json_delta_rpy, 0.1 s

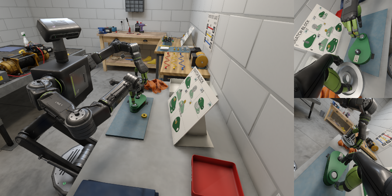R 420 28 104, 0 19 -98, -3 98 19, 64, tips 15 7 125, 24 86 125, 6 86 125, -10 41 66, -21 39 60. L 412 240 129, -8 13 -99, -76 64 14, 62, tips 16 -5 125, 23 -83 125, 5 -82 125, -10 -43 56, -22 -42 51. Base. Camera 608 -769 575, -12 86 -50, 99 15 2

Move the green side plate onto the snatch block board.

{"right": {"position": {"x": -0.4, "y": 0.3, "z": -0.2}, "grip": 0.67}, "left": {"position": {"x": -0.8, "y": 16.0, "z": -0.2}, "grip": 0.49}}
